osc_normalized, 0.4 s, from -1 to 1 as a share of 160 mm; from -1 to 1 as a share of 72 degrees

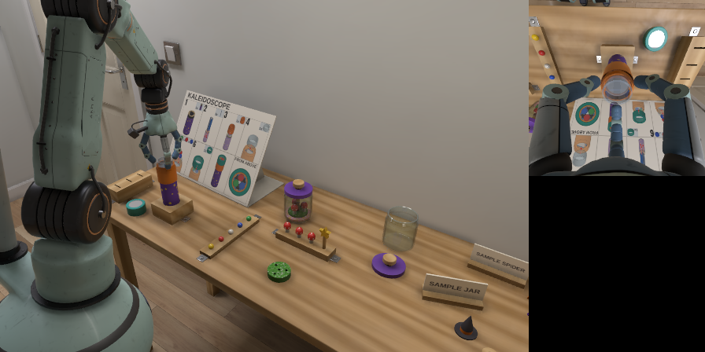R 348 199 192, 0 0 -100, 49 87 0, 55, tips 0 -35 147, 31 18 146, -30 17 147. Base. Camera -307 -690 745, 68 54 -50, 61 -79 -2

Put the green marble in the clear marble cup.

[0.007, -0.011, 0.118, 0.000, 0.000, 0.000, 0.51, 0.000, 0.077, 0.000, -0.065, -0.036, 0.005, 0.071, -0.037, 0.001, 0.000, 0.000, 0.000]
